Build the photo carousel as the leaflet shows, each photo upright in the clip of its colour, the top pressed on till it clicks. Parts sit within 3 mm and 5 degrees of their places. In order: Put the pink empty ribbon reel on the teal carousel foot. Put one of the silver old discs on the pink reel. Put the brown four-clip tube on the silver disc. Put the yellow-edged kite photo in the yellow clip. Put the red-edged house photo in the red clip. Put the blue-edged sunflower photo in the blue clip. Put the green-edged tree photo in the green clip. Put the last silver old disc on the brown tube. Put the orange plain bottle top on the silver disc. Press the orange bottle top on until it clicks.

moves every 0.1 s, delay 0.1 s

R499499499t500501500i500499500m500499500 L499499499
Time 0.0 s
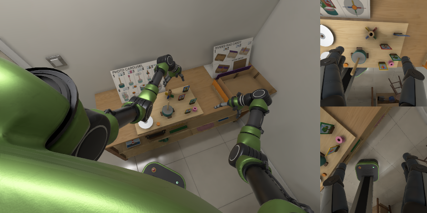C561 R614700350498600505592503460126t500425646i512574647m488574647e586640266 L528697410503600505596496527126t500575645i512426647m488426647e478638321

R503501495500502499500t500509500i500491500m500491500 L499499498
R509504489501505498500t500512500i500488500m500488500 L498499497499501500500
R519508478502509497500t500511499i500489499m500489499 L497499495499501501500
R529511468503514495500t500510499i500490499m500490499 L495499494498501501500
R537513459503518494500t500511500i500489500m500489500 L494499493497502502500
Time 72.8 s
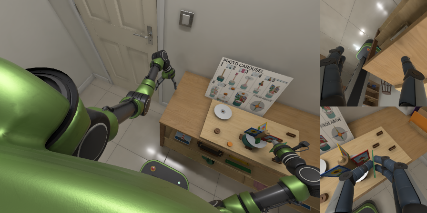C560 R646664292559569541561495421000t500492644i512507646m488507646e549654224 L510692403488595473598515509126t500575645i512426647m488426647e473631335

R473495508499476500500
R477497509499477500500
R482499509499479500500
R487501511499483500500
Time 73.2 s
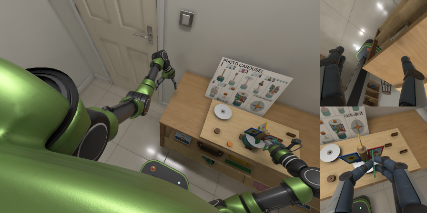C560 R637662295547570554580493440000t500492644i512507646m488507646e550654225 L510692403488595473598515509126t500575645i512426647m488426647e473631335

R491503511500488500500
R494502509500493500500
hold
hold
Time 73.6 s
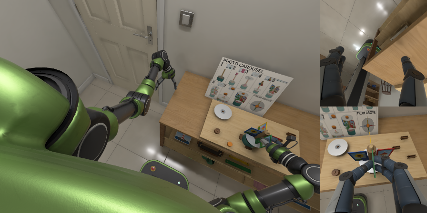C560 R634663299539570560587493452000t500492644i512507646m488507646e553654226 L510692403488595473598515509126t500575645i512426647m488426647e473631335

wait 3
R500500499
R501500498
hold
hold
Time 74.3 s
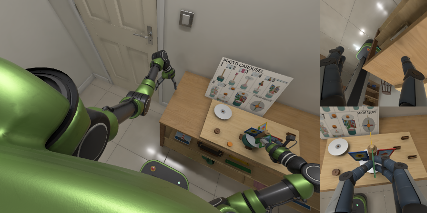C560 R634663299539570560587493452000t500492644i512507646m488507646e554654226 L510692403488595473598515509126t500575645i512426647m488426647e473631334

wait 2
R500503502
R501506504499499500500
R501511504
R501513502
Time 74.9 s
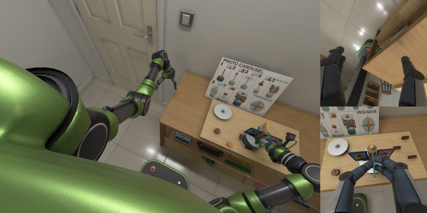C560 R635664299538570560588493452000t500492644i512507646m488507646e554654226 L510692403488595473598515509126t500575645i512426647m488426647e473631335

R500516500
R500516499
R499516499
R499514499
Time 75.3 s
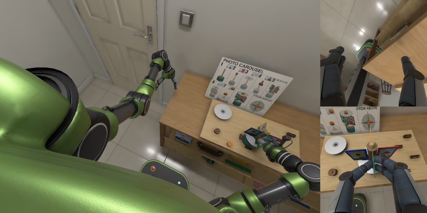C560 R635669300538571560588493453000t500492644i512507646m488507646e553654226 L510692403488595473598515509126t500575645i512426647m488426647e473631334

R499510499
hold
hold
hold
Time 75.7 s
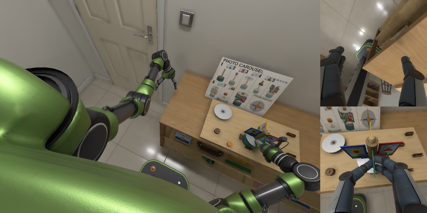C560 R635673300538571560588493453000t500492644i512507646m488507646e552654225 L510692403488595473598515509126t500575645i512426647m488426647e473631335

R500499499
hold
Rt500503499i500497499m500498499
Rt500499500i500499500m500499500
Rt500499500i500502500m500502500
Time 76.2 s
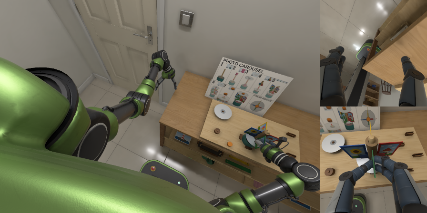C560 R635673300538571559588493453000t500492645i512507646m488507646e552654225 L510692403488595473598515509126t500575645i512426647m488426647e473631335

Rt500497500i500503500m500503500
Rt500497500i500504500m500504500
Rt500492500i500508500m500508500
Rt500491500i500509500m500510500
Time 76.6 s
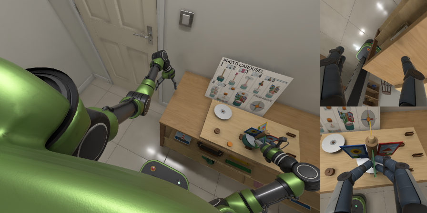C560 R635673300538571559588493453005t500488645i512511646m488511646e552654225 L510692403488595473598515509126t500575645i512426647m488426647e473631335

hold
Rt500496501i500505501
Rt500498501
R499495499
R499486499
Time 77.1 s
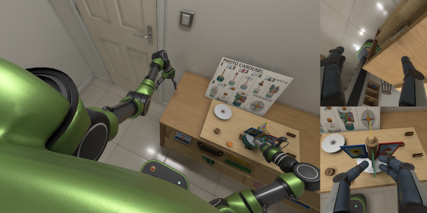C560 R635673300538571559588493453023t500480646i512520647m488519646e552654225 L510692403488595473598515509126t500575645i512426647m488426647e473631335

R500478499
R500475499
R500478499
hold
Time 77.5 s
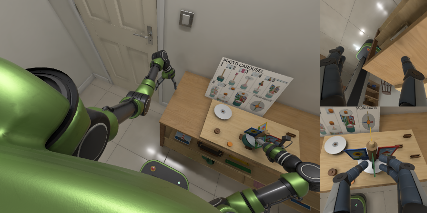C560 R635668300538571559588492453023t500479646i512520647m488520646e554654226 L510692403488595473598515509126t500575645i512426647m488426647e473631335

hold
hold
hold
R498491503499501501500t500496500i500504500m500504501
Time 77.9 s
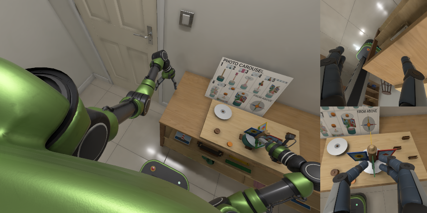C560 R635665300538571559588493453023t500479646i512520647m488520646e555654226 L510692403488595473598515509126t500575645i512426647m488426647e473631334

R495484508499503502500t500488500i500512500m500512501
R489477519497507505500t500480500i500520500m500520501
R483475530495511508500t500475500i500525500m500525500
R476478543493514510500t500473499i500527499m500527499
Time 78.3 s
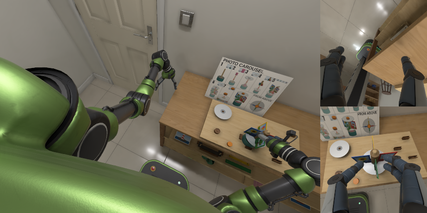C560 R633660304538573556586494449053t500464646i512534647m488534647e556654227 L510692403488595473598515509126t500575645i512426647m488426647e473631335

R472483552492515511500t500474499i500526499m500527499
R469492557492515512500t500473499i500527499m500528499
R468499559492515511500
R468508558493515511500
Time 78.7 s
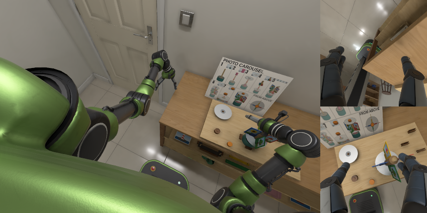C560 R625655320537583542576499435122t500430646i512569647m488569647e562653234 L510692403488595473598515509126t500575645i512426647m488426647e473631334

R469516557493515511500m500502500
R471524555493514511500
R474531552493514511500
R477538548493514510500
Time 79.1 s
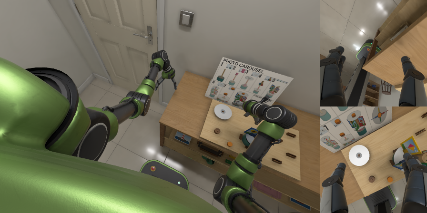C560 R615661339532590528564501423126t500424645i512574646m488574646e566651244 L510692403488595473598515509126t500575645i512426647m488426647e473631334

R480545543493514510500
R483551538493515511500
R488555532493514511500
R493558526494513509500
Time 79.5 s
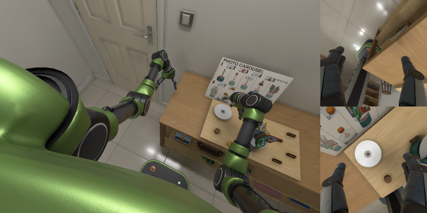C560 R608676354524596515550501413126t500424645i512574646m488574647e567649254 L510692403488595473598515509126t500575645i512426647m488426647e473631334

R498559519495510507500
R502555512497506505500
R505547506
R506537502500501501500
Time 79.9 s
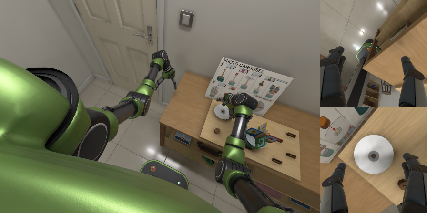C560 R607695360517598507540500409126t500424645i512574646m488574647e569646260 L510692403488595473598515509126t500575645i512426647m488426647e473631334

R505528501
R503517500
hold
hold
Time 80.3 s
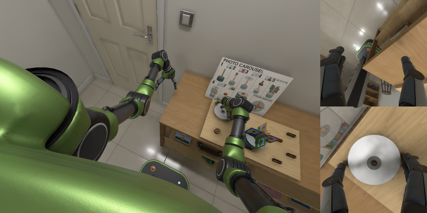C560 R609704361517598507540500408126t500424645i512574646m488574647e570645262 L510692403488595473598515509126t500575645i512426647m488426647e473631334

hold
hold
R500500499t500509500i500491500m500491500
R501500499t500513500i500487500m500488500
Rt500512500i500488500m500489500
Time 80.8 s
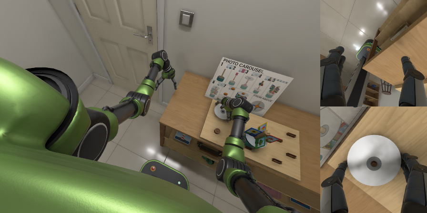C560 R609705361517598507540500408121t500430646i512568647m488568647e570645262 L510692403488595473598515509126t500575645i512426647m488426647e473631334

Rt500509500i500493500m500489499
Rt500502501i500498501m500501500
Rt500506502i500495502m500499501
Rt500509503i500493502m500497502
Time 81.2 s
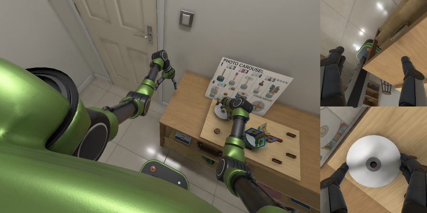C560 R609705361517598507540500408113t500434645i512565646m488563646e570645262 L510692403488595473598515509126t500575645i512426647m488426647e473631334

Rt500508502i500492502m500495502
Ri500491501m500494501
Ri500491502
hold
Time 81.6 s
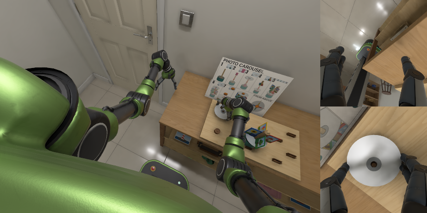C560 R609705361517598507540500408111t500435646i512565646m488563647e570645262 L510692403488595473598515509126t500575645i512426647m488426647e473631334

R500498499
R500491499
R500480498
R502466495501501500500
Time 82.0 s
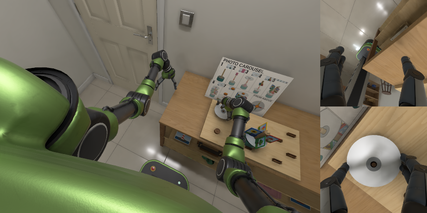C560 R609704361517598507540500408111t500435646i512564646m488562647e570645262 L510692403488595473598515509126t500575645i512426647m488426647e473631334

R505455490
R510445483500502500500
R514440477500503500500
R519438471500504500500
